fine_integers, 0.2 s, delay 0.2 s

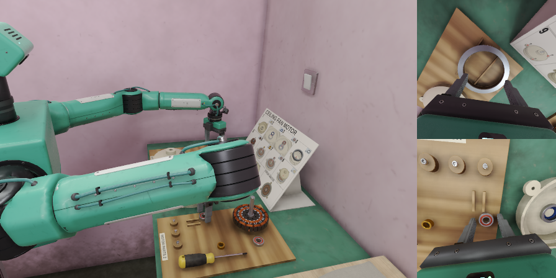R 557 -77 29, 0 1 -100, 0 100 1, 50. L 796 290 97, 0 -1 -100, 26 -97 0, 85. Base. Camera 207 -744 651, 43 80 -41, 88 -47 2
55720,-7736,2857,-45,-31387,-137,4968,79605,28983,9746,31109,4036,-57,8500,0,0,0

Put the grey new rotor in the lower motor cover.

55746,-7779,2849,-52,-31387,-132,2468,79615,28971,9748,31112,4035,-60,8500,-2,-4,-2
